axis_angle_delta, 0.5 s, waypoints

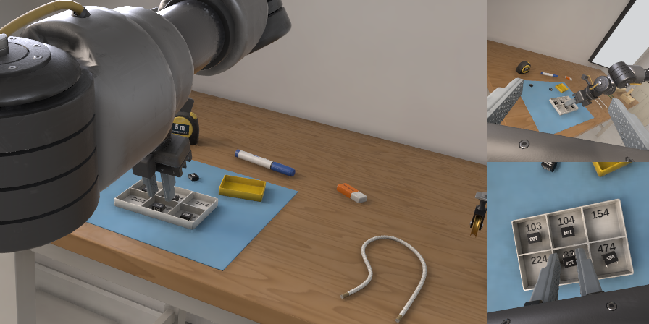R 666 -64 37, 39 1 -92, 2 -100 0, 21. L 508 321 288, 67 -74 -7, -69 -66 31, 110. Camera -209 -501 536, 87 29 -41, 36 -92 11

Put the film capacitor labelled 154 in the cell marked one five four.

right position: 0.2 -0.1 -1.1; rotation: -0.01 0.02 -1.00 1.5; gripper: 0.9
left position: 0.0 0.0 0.0
